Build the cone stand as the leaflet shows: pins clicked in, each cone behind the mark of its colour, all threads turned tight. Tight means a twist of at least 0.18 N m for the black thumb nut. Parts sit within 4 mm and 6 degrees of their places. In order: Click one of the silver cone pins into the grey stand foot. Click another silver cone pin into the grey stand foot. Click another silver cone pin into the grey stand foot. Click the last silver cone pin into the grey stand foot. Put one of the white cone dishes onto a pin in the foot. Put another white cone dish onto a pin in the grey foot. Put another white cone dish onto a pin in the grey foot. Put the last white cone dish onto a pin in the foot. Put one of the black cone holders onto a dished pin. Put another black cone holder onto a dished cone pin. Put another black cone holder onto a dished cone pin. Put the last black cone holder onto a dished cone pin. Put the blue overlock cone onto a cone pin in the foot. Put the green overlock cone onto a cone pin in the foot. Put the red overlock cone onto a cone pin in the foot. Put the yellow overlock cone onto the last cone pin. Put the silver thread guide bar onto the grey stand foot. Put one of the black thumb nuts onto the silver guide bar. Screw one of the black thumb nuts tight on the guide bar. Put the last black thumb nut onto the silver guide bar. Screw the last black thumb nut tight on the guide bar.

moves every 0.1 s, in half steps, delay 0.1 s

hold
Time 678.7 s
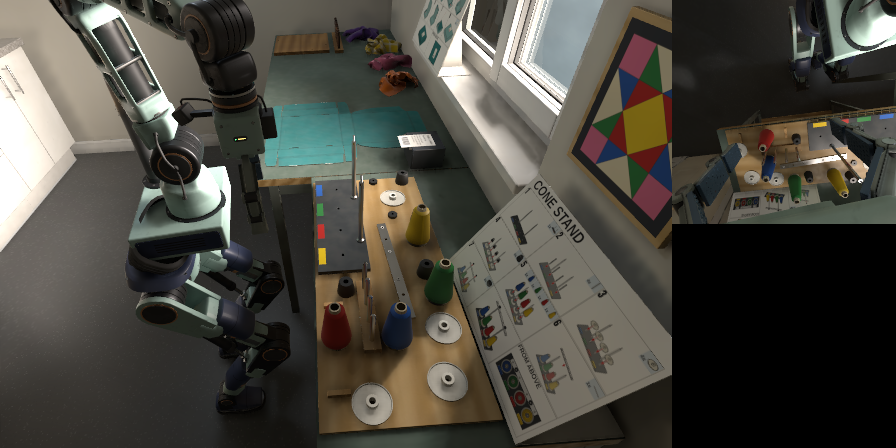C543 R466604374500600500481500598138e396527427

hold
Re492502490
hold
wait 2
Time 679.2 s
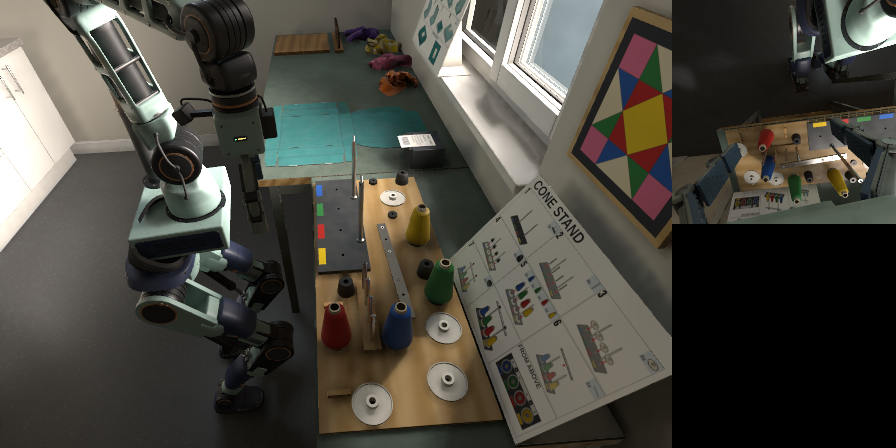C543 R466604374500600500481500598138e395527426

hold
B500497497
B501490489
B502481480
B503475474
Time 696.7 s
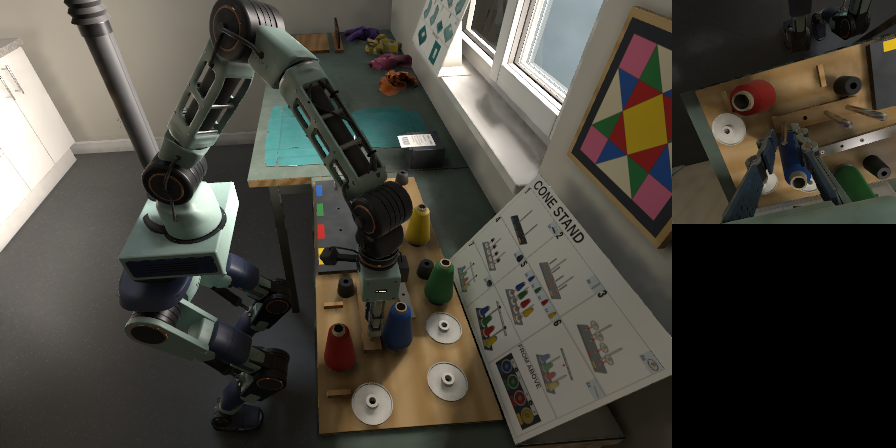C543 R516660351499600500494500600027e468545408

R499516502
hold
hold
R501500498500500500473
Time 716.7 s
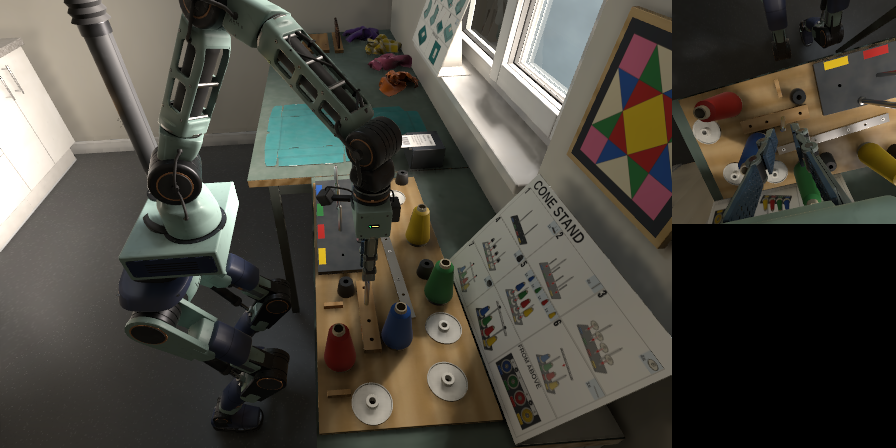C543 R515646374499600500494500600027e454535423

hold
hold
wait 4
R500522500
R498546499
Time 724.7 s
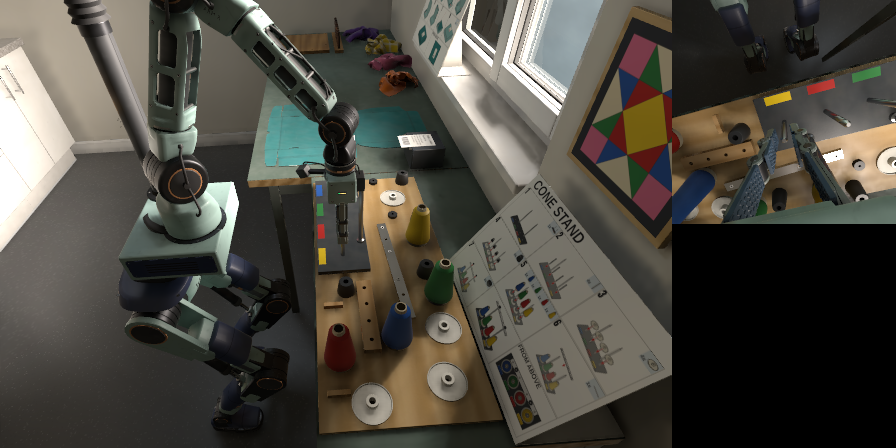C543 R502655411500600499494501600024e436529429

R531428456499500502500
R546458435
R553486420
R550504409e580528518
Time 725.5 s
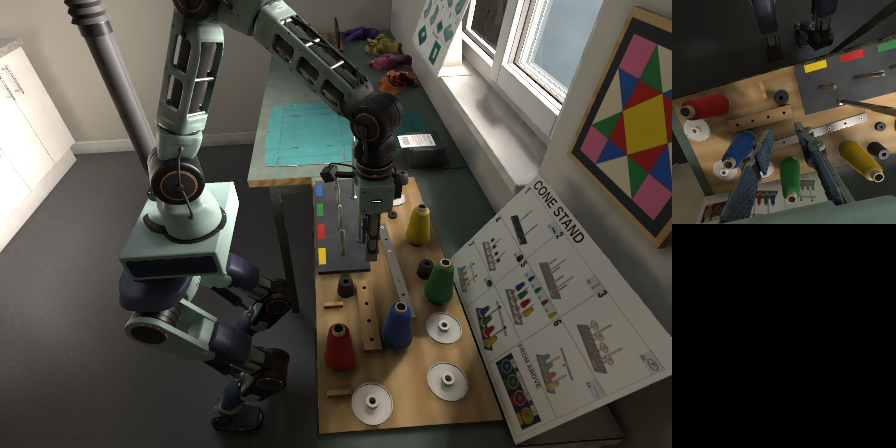C543 R516641382498600500494500600040e451535426

R498530403e548524463
R497530400e546526458
R496530402e544530454
R495530404e542532450
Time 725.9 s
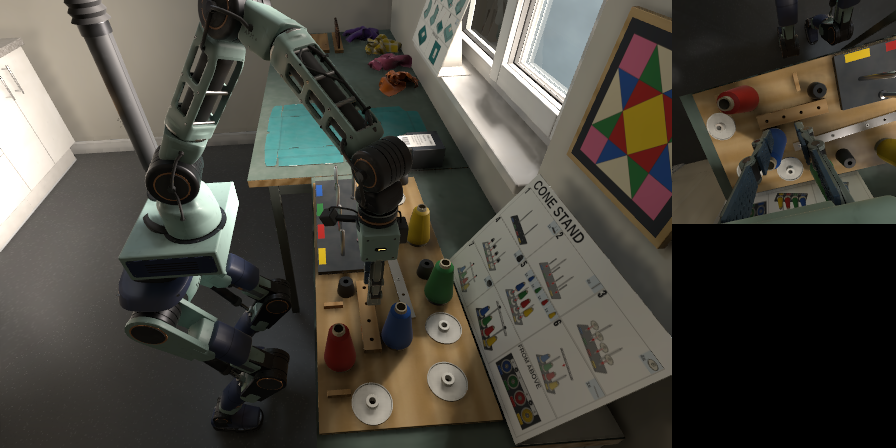C543 R516648360499600500494500600040e463541418

R496530402e540534445
R498528406e537536443
R496528409e531538441
R496524421e523536446
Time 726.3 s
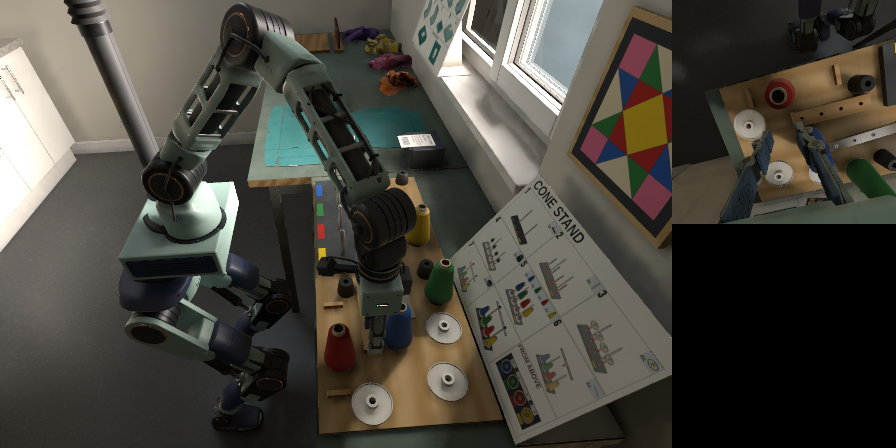C543 R515654338499600500494500600040e472549405

R498520433e518530455
R498514450
R498512464
R499508478
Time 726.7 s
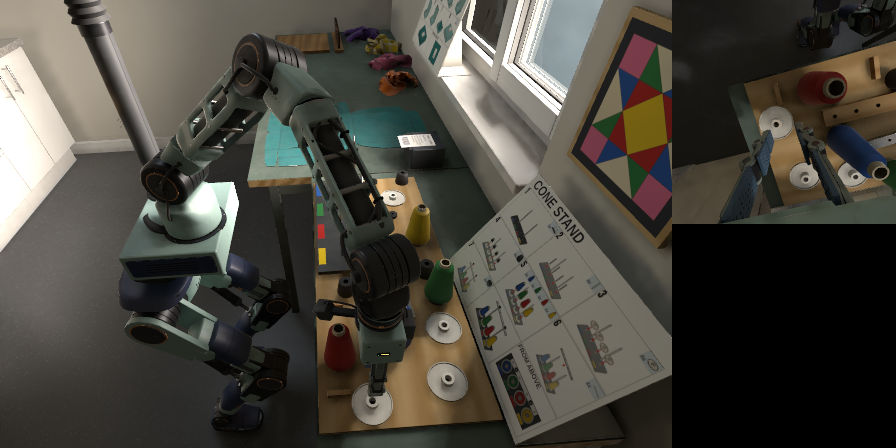C543 R514659323499600500494500600040e476556395

R501504487
hold
hold
hold
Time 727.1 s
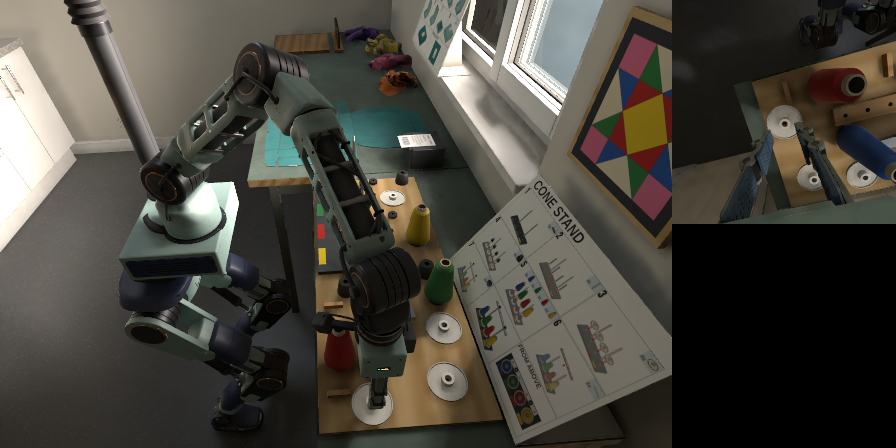C543 R514660320499600500494500600040e477557392

hold
hold
R500518500
R499536502
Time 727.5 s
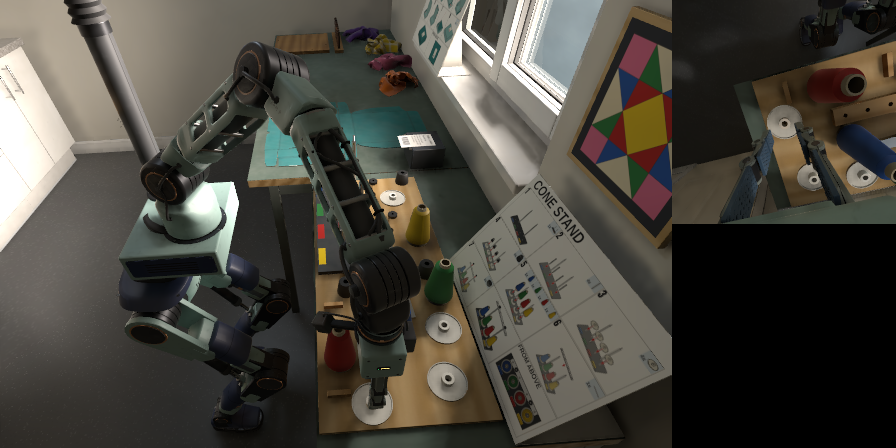C543 R514660320499600500494500600040e477557392

R497548501
R499546502
R500536500
R500528500
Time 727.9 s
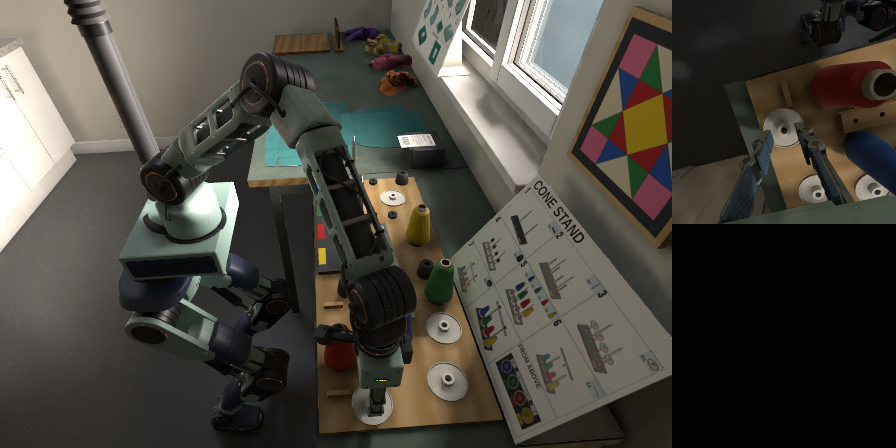C543 R514670320499600500494500600040e479560391

R500516500
R500510500
hold
R500502500
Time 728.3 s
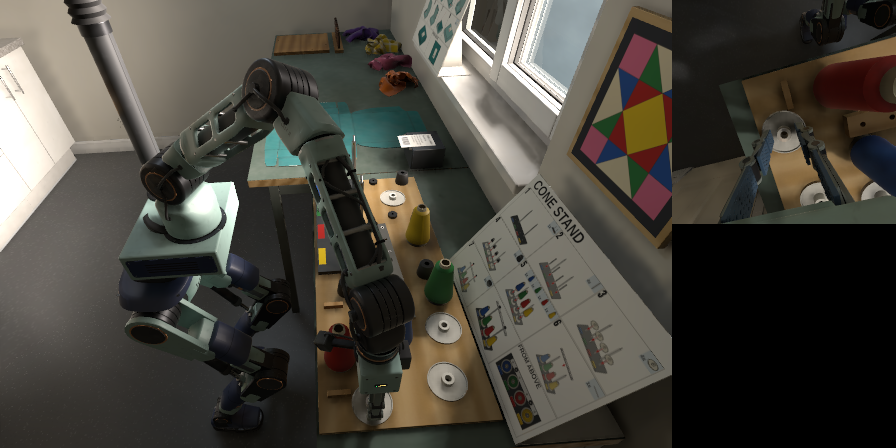C543 R514674320499600500494500600040e480562390

R500500500500500500476
hold
R500500500
hold
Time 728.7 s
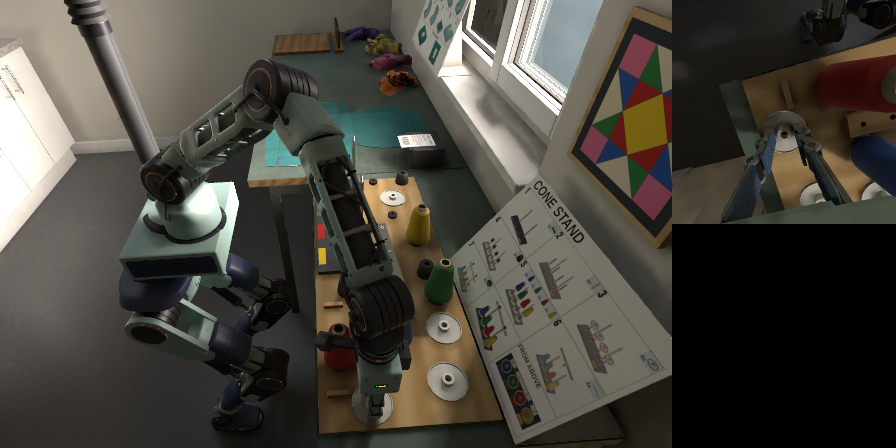C543 R514674320499600500494500600026e480562390

hold
hold
hold
R500500500500500500490
hold
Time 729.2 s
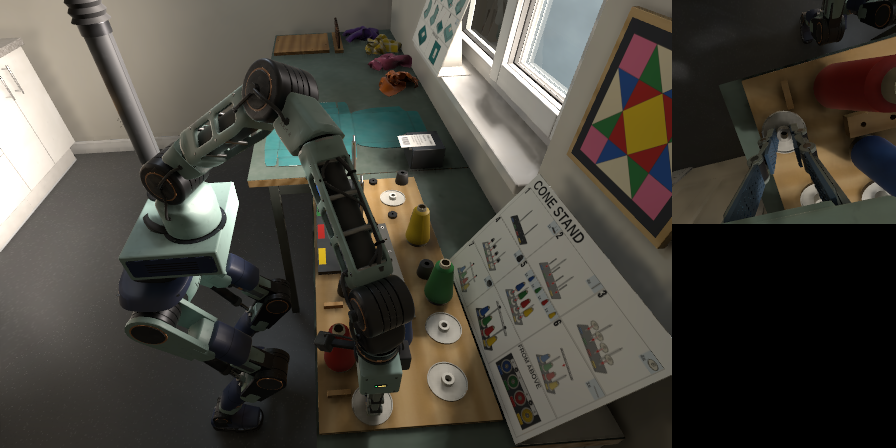C543 R514674320499600500494500600023e480562390

hold
hold
hold
R502476504
R504450512e490478520
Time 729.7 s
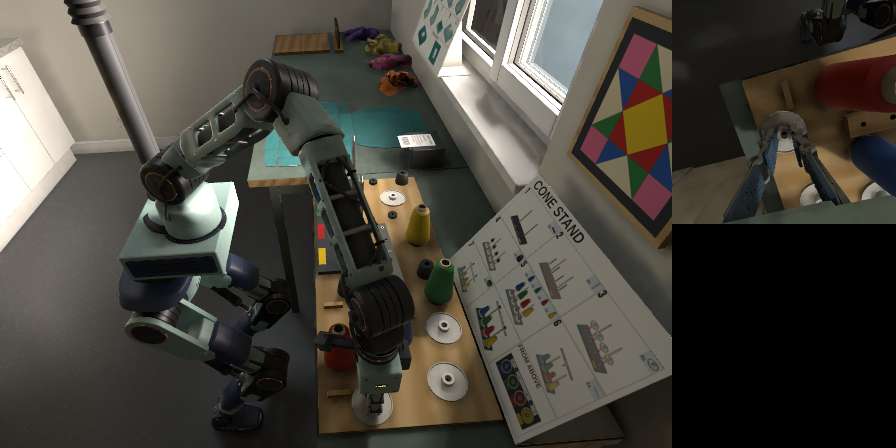C543 R514674320499600500494500600023e480562390

R510426530e483466536
R518416548e479460546
R522412557e476458548
R522410560e472460546
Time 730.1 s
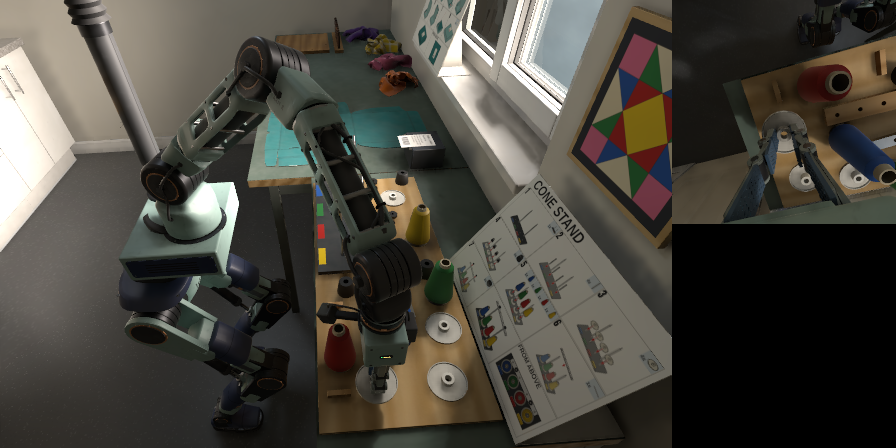C543 R516659326500600499494501600023e476555397

R521412562e470464545
R517416569503500499500e469464544
R505434580
R495458593
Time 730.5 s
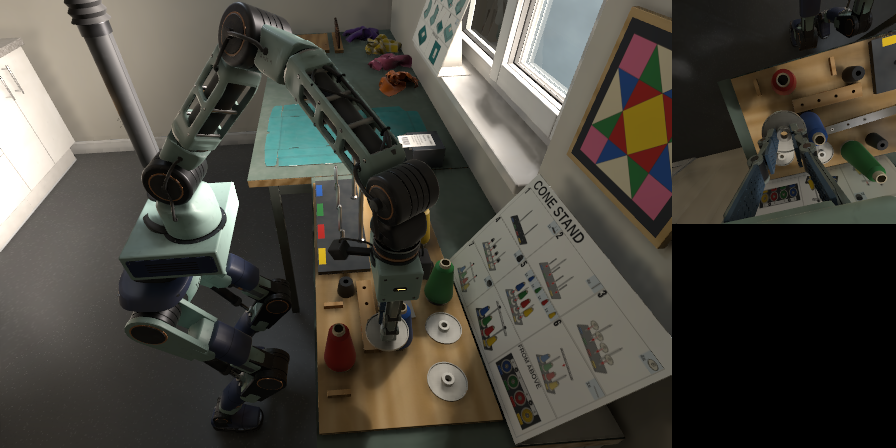C543 R521640340500600499494501600023e469546408

R483484602
R473504603
R466516603
R465520600
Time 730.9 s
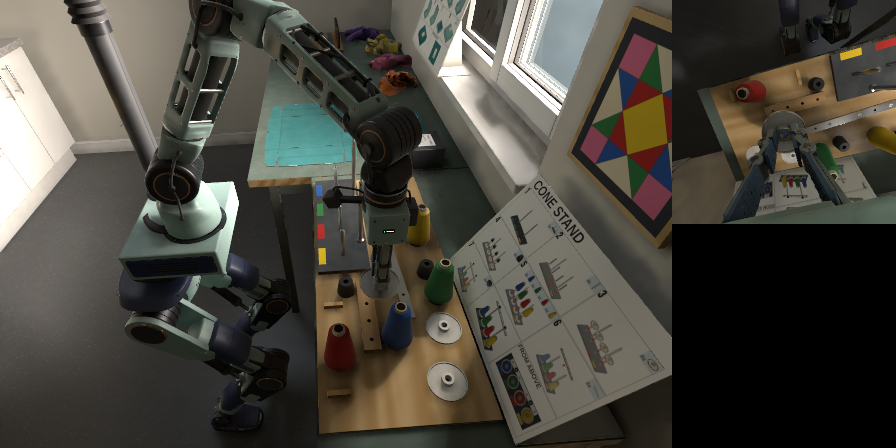C543 R518635362500600500494500600023e457537419

R466522603
R467520601
R466520603e442482514
R467520601
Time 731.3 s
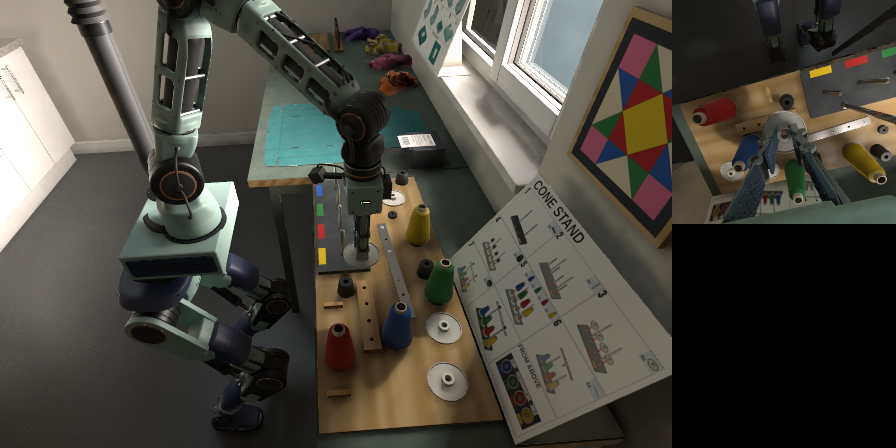C543 R511640385500600499494501600023e442531424

R471518590
R472514577
R478510559
R485508545
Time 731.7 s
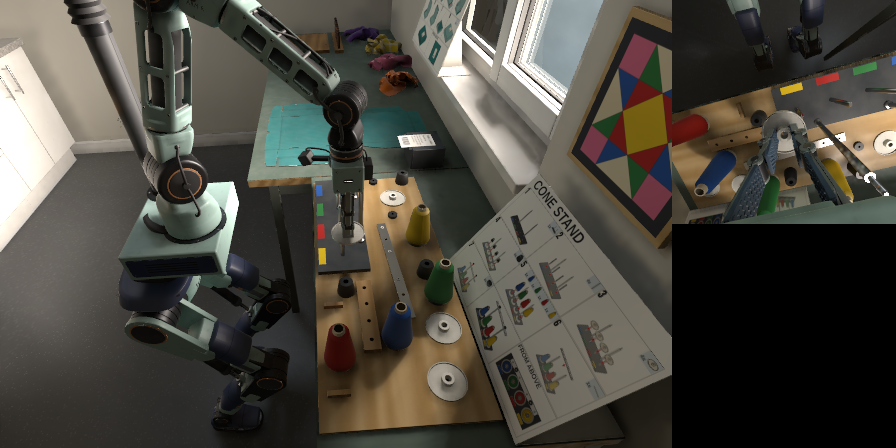C543 R504644405500600499494501600023e432528425

R492506525
R496504514
R499500506
hold
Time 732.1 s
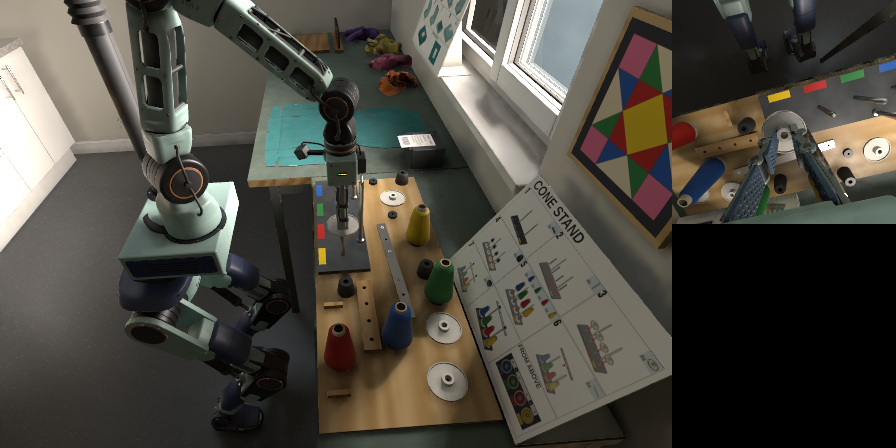C543 R502645411500600500494500600023e430527424

R500500500
hold
hold
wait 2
R498512499499500502500
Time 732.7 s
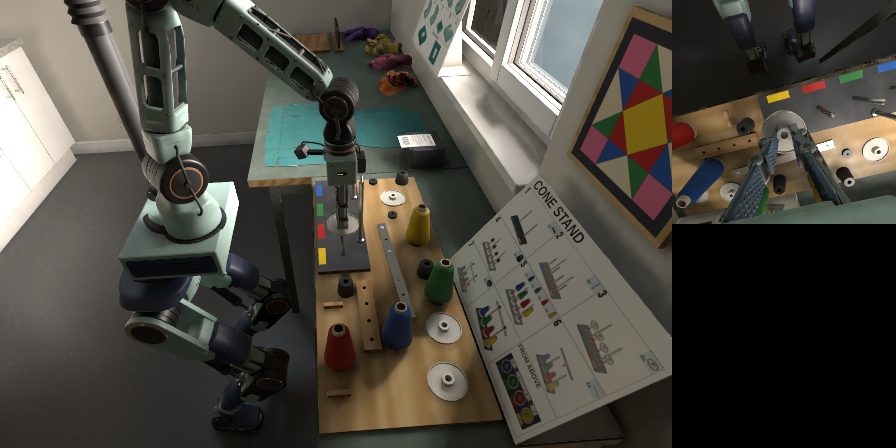C543 R502645412500600500494500600023e430527424

R499522497501500503500
R499524497
R498522499
R498530499
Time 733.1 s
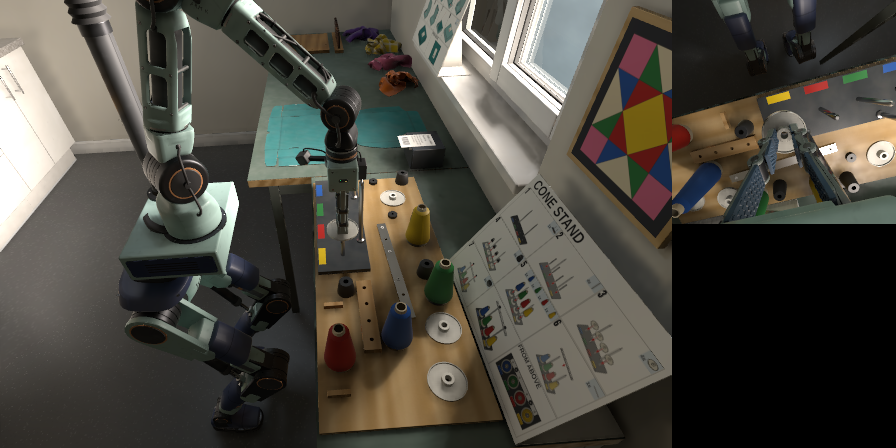C543 R502649411498600500494499600023e433528426

R500540500
R500550500
R500556500
R501554498
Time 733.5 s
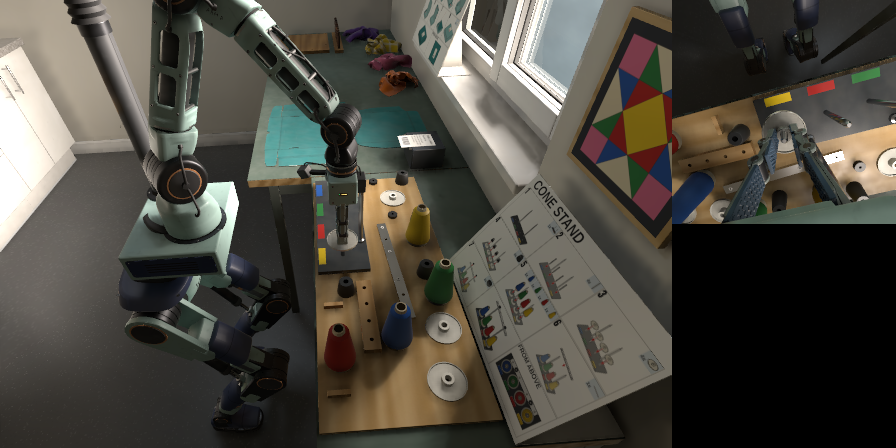C543 R502659411498600500494499600023e439530430

R500546500e536518522
R498536499e528516519
R500526500498500499500e520510510
R500516500
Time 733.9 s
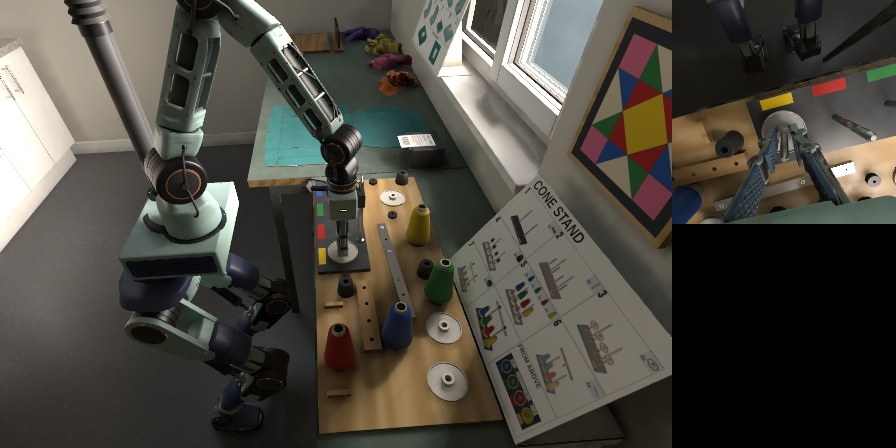C543 R502669411498600500494499600023e447534434

R500510500
R500506500
hold
hold
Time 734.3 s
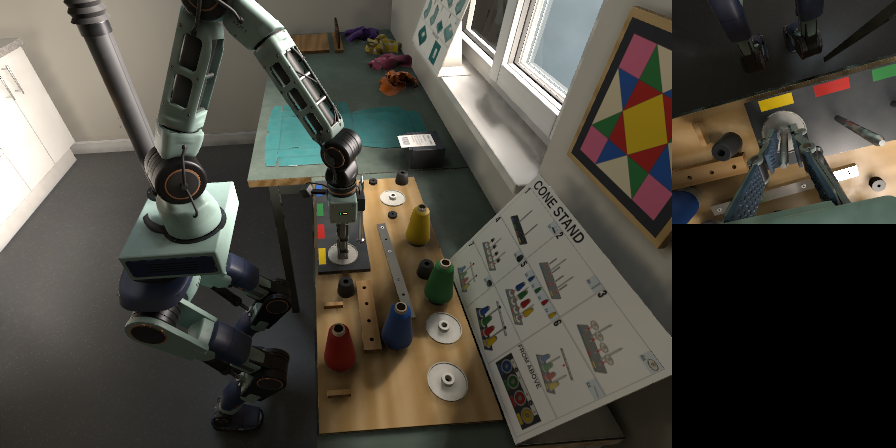C543 R502670411498600500494500600023e449535435

R500500500502500501514
hold
hold
R500500500
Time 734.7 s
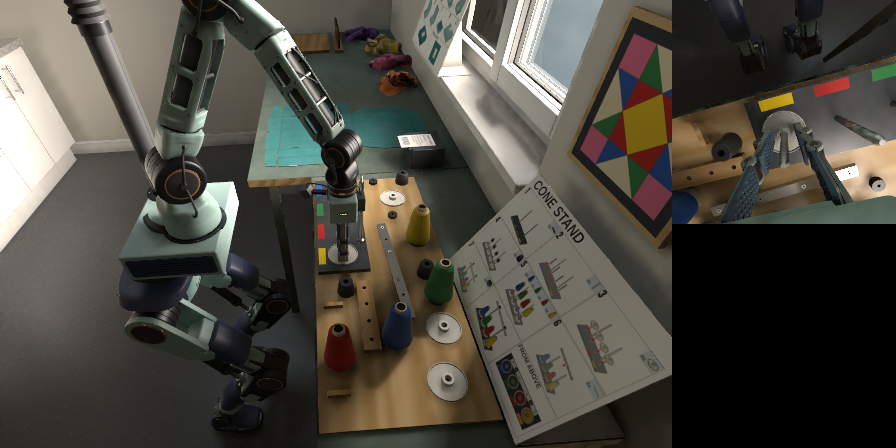C543 R502670411498600500494499600037e450535435

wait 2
R500476500
R500450500
R500422500
R504408498500500500503
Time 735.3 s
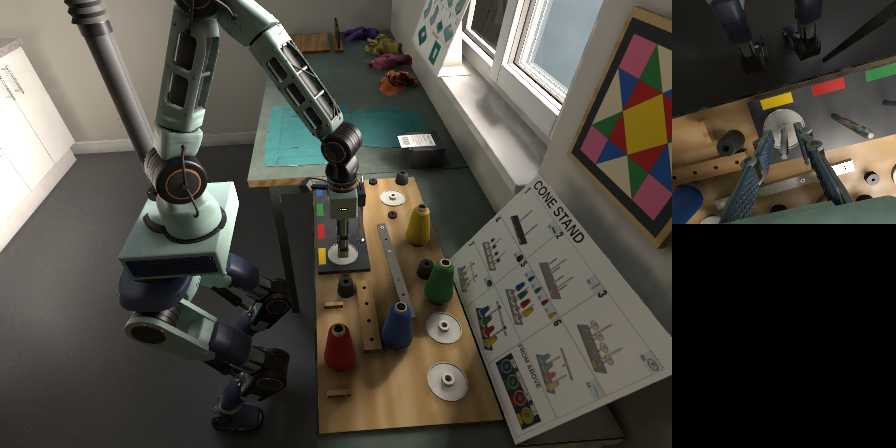C543 R502665411498600500494499600037e445533433

R518406485
R535416470499500502500
R553442450
R568470434
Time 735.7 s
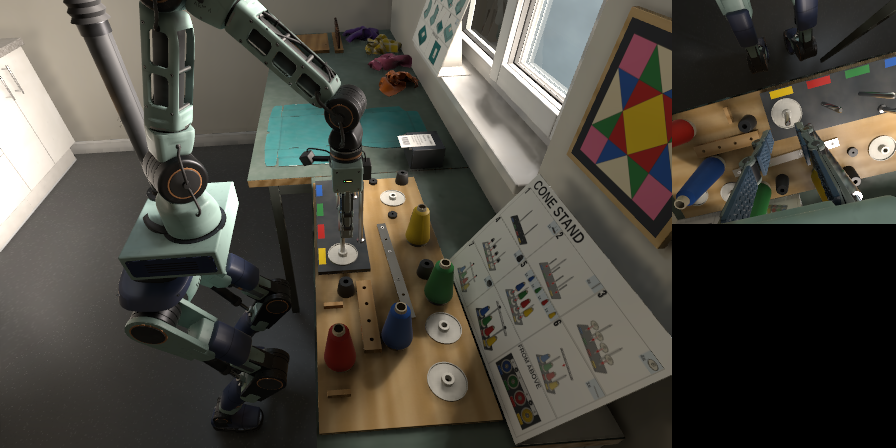C543 R506645408498600500494500600040e435529427

R578492425
R579500426e592542511
R577502427e587544499
R575504422e585546483
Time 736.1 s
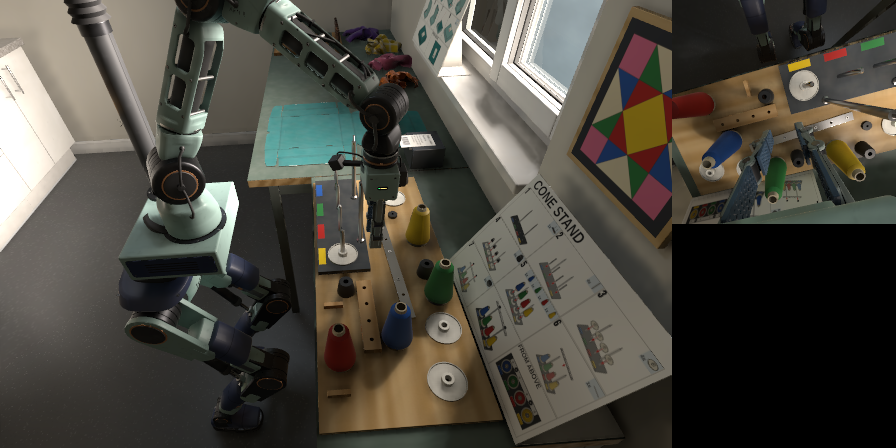C543 R521641393497600500494499600040e452535430

R568510417e579546470
R560518415e569548462
R550524409e563550454
R542532406499500497500
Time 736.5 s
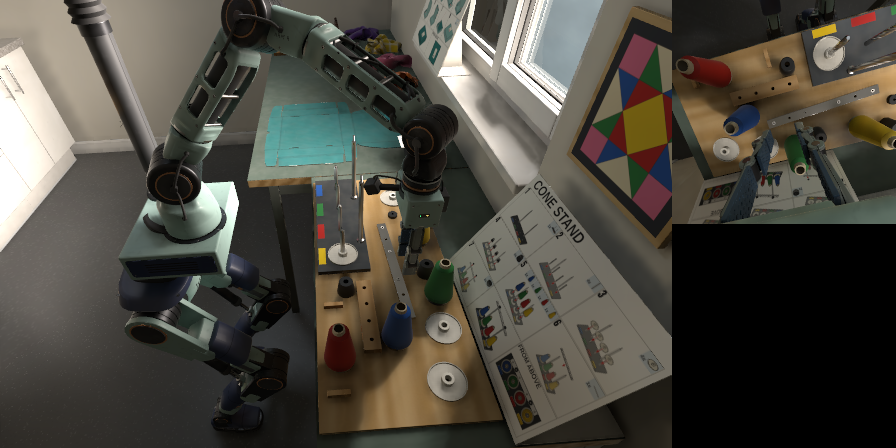C543 R536643374497600500494500600040e470546423

R534536404
R529538405
R529538405
R529536410
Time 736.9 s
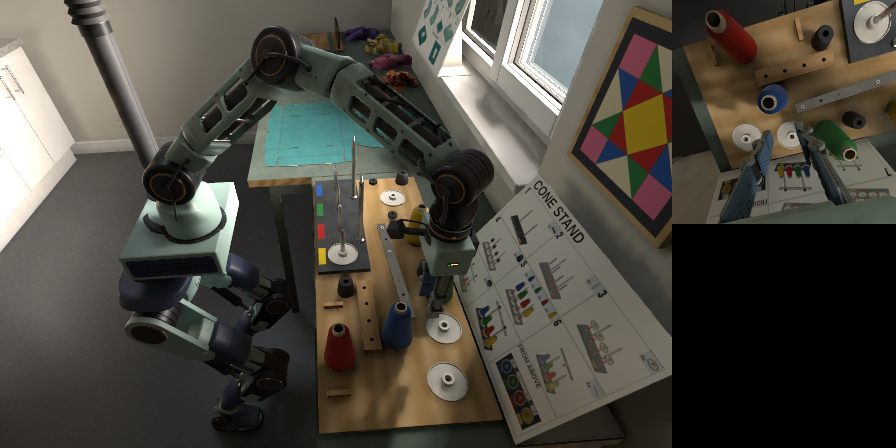C543 R544651354497600501494499600040e482558410

R524532421
R521526433
R517520449
R511516462
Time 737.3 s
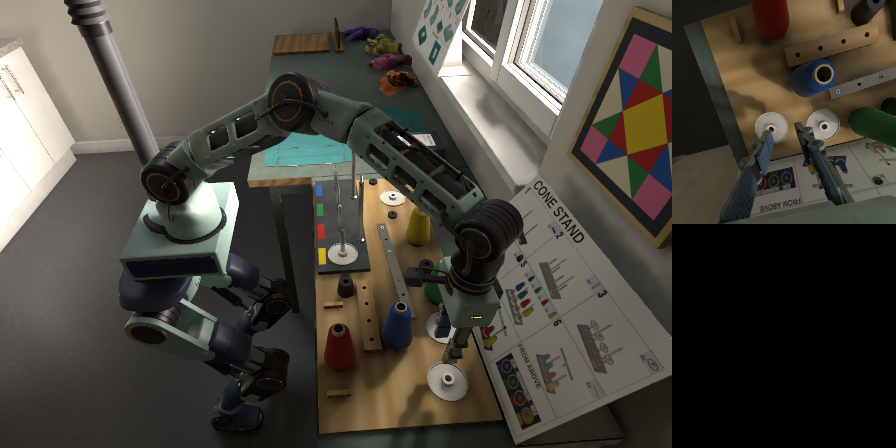C543 R549658336498600500494499600040e488571395

R507510476
R506504487
hold
hold
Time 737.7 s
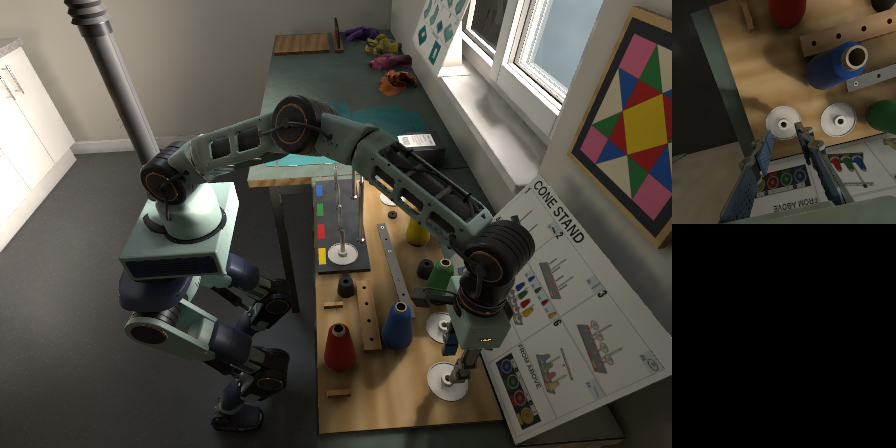C543 R551660330498600500494500600040e489576390

R500500500
hold
hold
R500518500e505508508
R499536502
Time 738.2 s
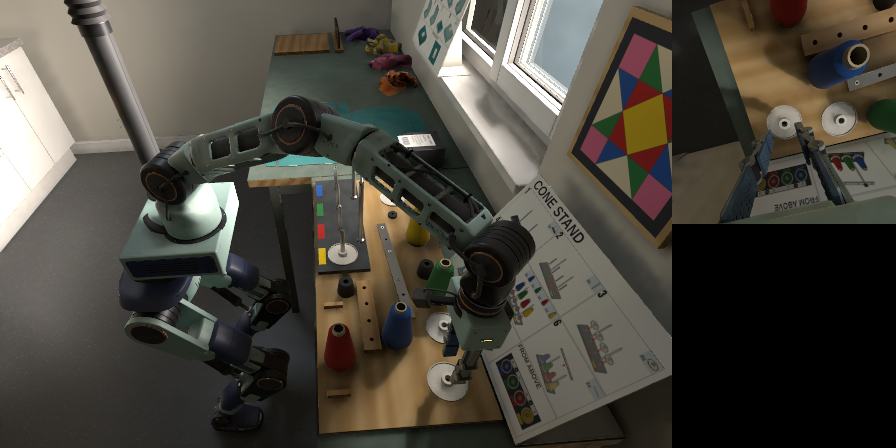C543 R551660330498600500494500600040e489576390

R499548502501500498500
R498544499
R498538499
R502528501498500499500
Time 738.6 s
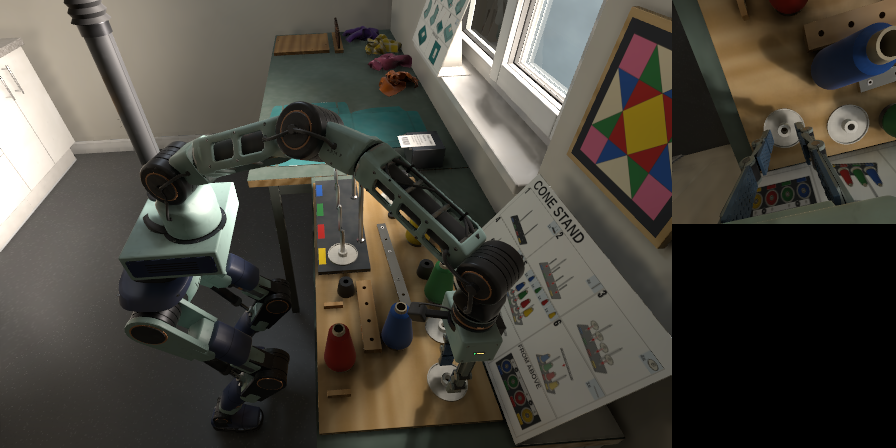C543 R551670330499600500494500600040e491579390

R499518502
R500510500
R500504500
R500502500
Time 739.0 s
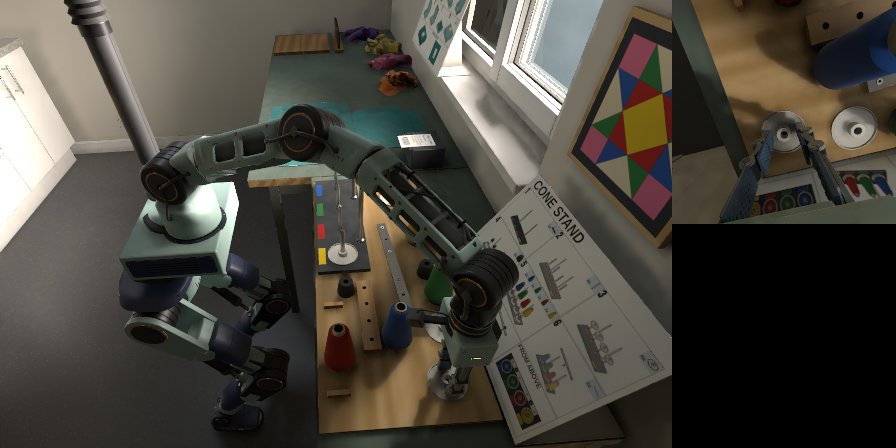C543 R551674330499600500494500600040e491580390

R500500500500500500476
hold
hold
hold
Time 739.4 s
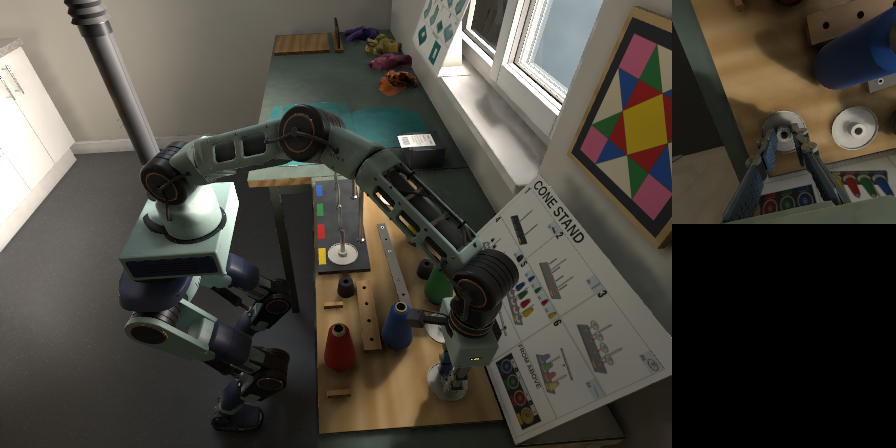C543 R551674330499600500494500600024e491581390

hold
hold
hold
R500500500500500500490
hold
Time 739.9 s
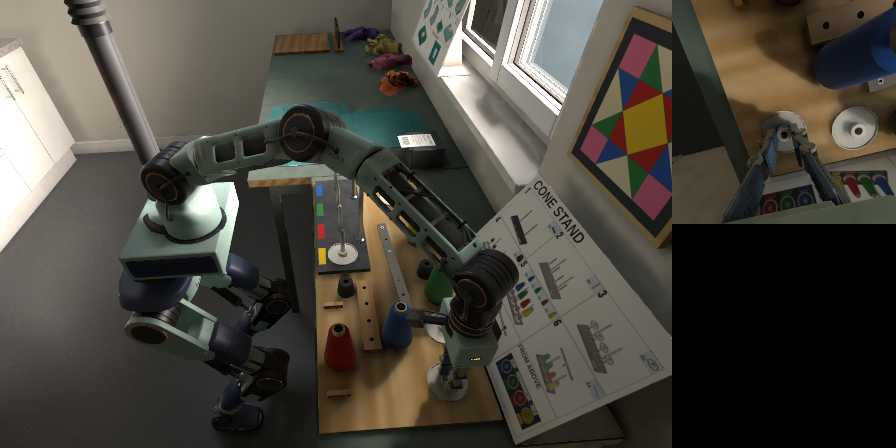C543 R551674330499600500494500600023e491581390

hold
hold
hold
R499474502
R494448506
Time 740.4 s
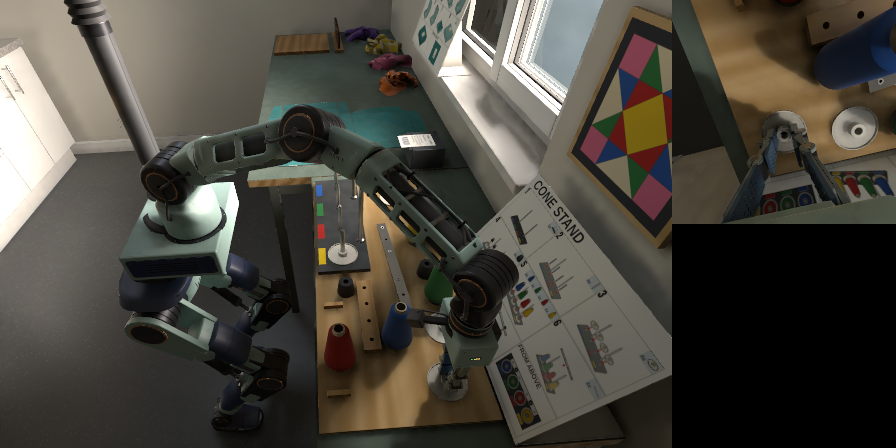C543 R551674330499600500494500600023e491581390

R481426516
R469414528
R463404534e470430542
R462404533
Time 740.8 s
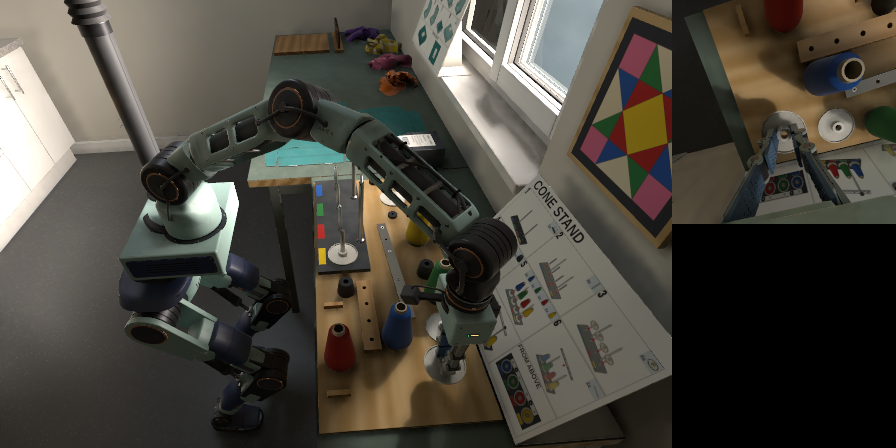C543 R547659333500600499494501600023e487569395

R462404533
R460406532
R460402532
R461402535
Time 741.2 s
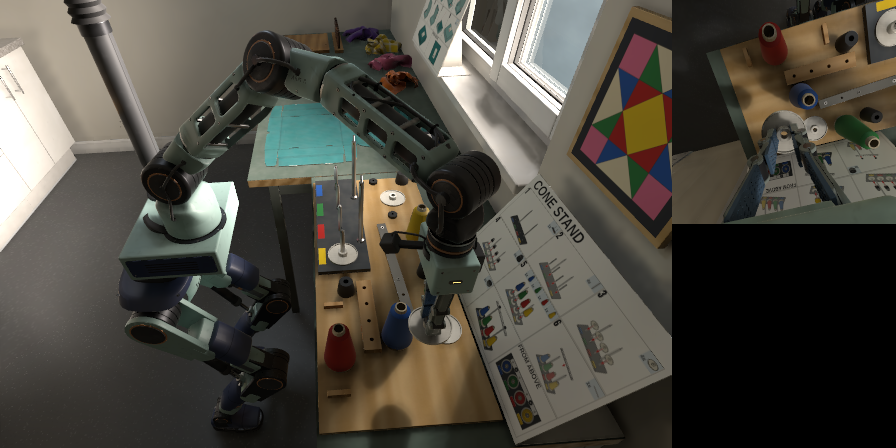C543 R538638341500600499494501600023e478555404

R461404537
R460410544e452458534
R459426560
R460444578
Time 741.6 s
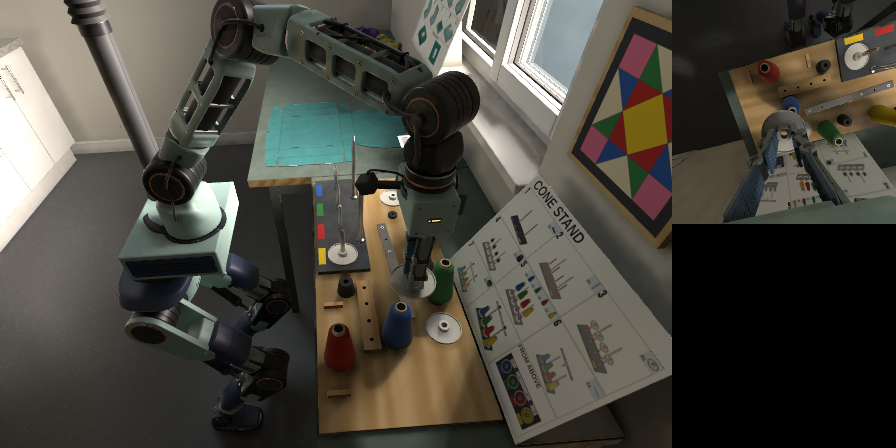C543 R530617349500600499494501600023e466543410

R461466591
R464486602
R467496606
R466498603
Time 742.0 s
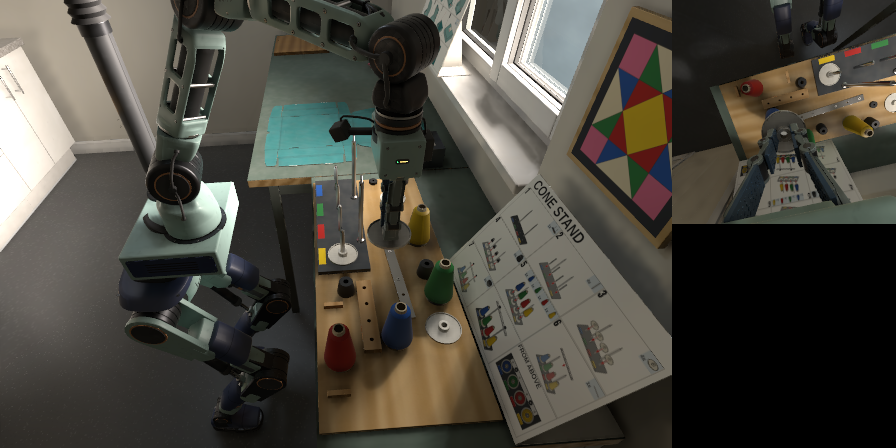C543 R521609369500600499494501600023e450533420

R466500603
R465500605
R467500606
R466500603
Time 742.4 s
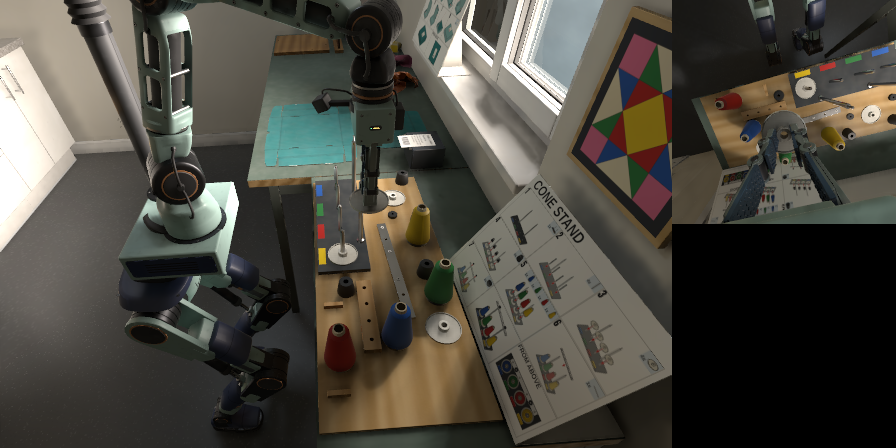C543 R514609392500600499494501600023e432528421

R467500601
R467500606
R465504605
R467516601
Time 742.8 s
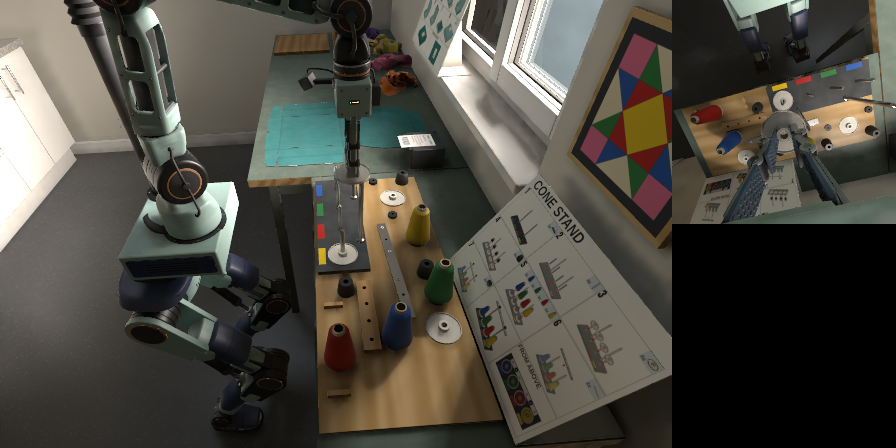C543 R507609414500600499494501600023e421526417

R473544584
R481572563
R488590535
R496598511
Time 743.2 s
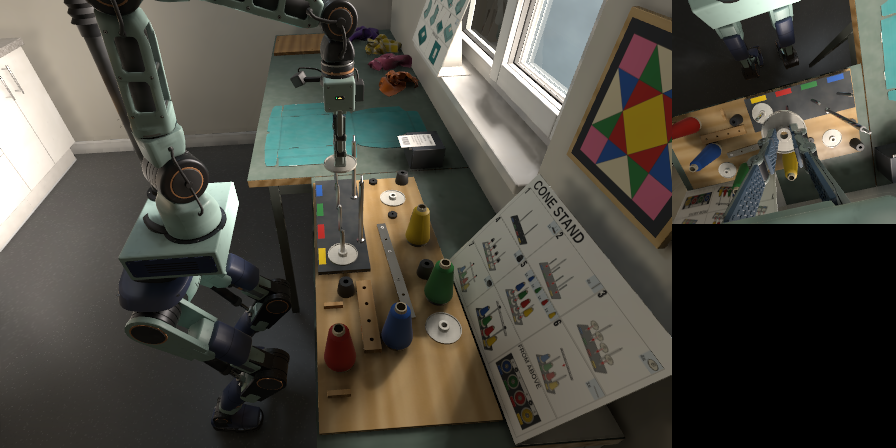C543 R501618433499600499494501600023e419526417

R500594500
R501578498
R498558499
R498544499
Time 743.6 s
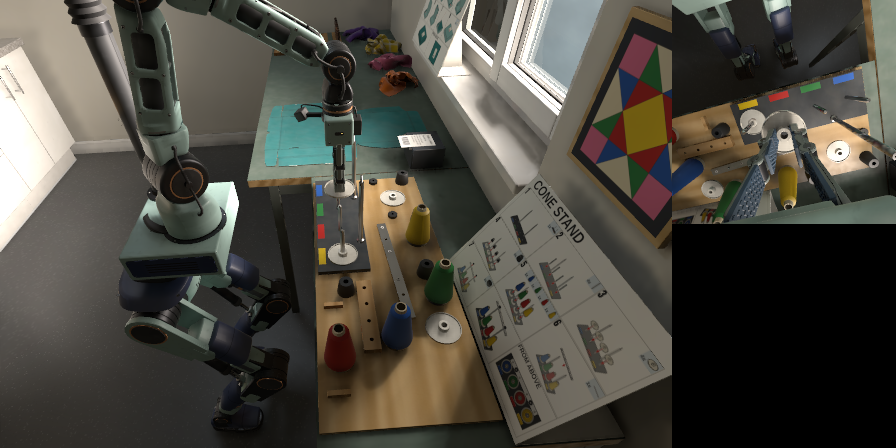C543 R501638435499600499494501600023e425526423

R501526498
R500514500
R500506500
hold
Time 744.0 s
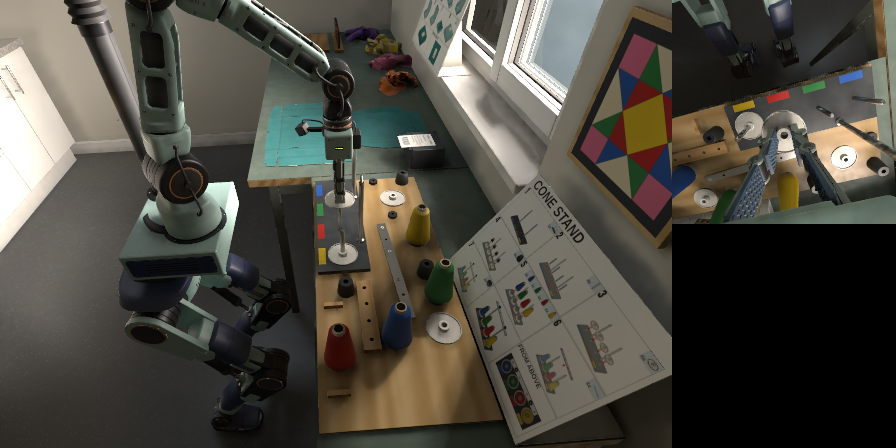C543 R501645435499600500494500600023e428527425

hold
hold
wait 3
R500510500
R498522499
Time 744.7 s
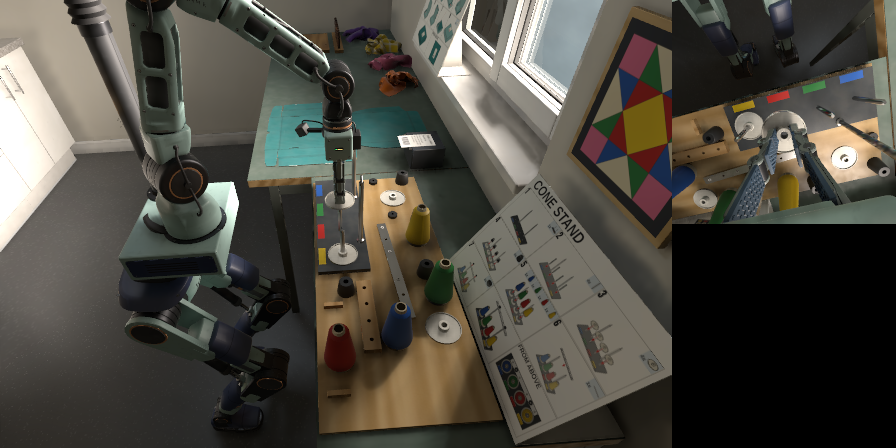C543 R501645435499600500494500600023e428527425

R499524497e512504519
R498522499e514506520
R500530500500500500500e517506518
R501540498
